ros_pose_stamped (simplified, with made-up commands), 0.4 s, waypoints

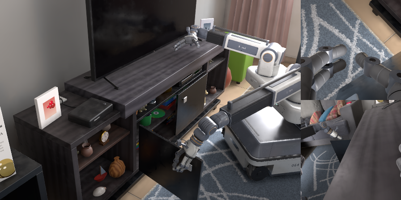R 555 -308 679, 48 87 -14, 84 -50 -22, 126, tips 0 -75 146, 12 74 147, -12 74 147. L 795 438 381, 54 2 -84, 4 -100 -1, 12, tips 0 15 146, 12 -14 146, -12 -14 147. Camera 1143 1556 1377, -17 -86 -49, -98 18 2
right_pose: {position: {x: 0.5549, y: -0.3080, z: 0.6793}, orientation: {x: -0.688, y: -0.309, z: -0.524, w: 0.396}}
right_gripper: {position: 0.1261}
right_thumb: {thumb_x: 0.0000, thumb_y: -0.0749, thumb_z: 0.1456}
right_index: {index_x: 0.0115, index_y: 0.0736, index_z: 0.1467}
right_middle: {middle_x: -0.0115, middle_y: 0.0736, middle_z: 0.1467}
left_pose: {position: {x: 0.7952, y: 0.4384, z: 0.3812}, orientation: {x: -0.959, y: -0.017, z: -0.283, w: 0.008}}
left_gripper: {position: 0.0117}
left_thumb: {thumb_x: 0.0000, thumb_y: 0.0149, thumb_z: 0.1456}
left_index: {index_x: 0.0115, index_y: -0.0139, index_z: 0.1464}
left_middle: {middle_x: -0.0115, middle_y: -0.0138, middle_z: 0.1466}

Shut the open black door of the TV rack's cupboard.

right_pose: {position: {x: 0.5549, y: -0.3083, z: 0.6792}, orientation: {x: -0.688, y: -0.309, z: -0.524, w: 0.396}}
left_pose: {position: {x: 0.7474, y: 0.3698, z: 0.3789}, orientation: {x: -0.963, y: -0.004, z: -0.270, w: 0.004}}
left_gripper: {position: 0.0118}
left_thumb: {thumb_x: 0.0000, thumb_y: 0.0149, thumb_z: 0.1457}
left_index: {index_x: 0.0115, index_y: -0.0144, index_z: 0.1464}
left_middle: {middle_x: -0.0115, middle_y: -0.0139, middle_z: 0.1465}
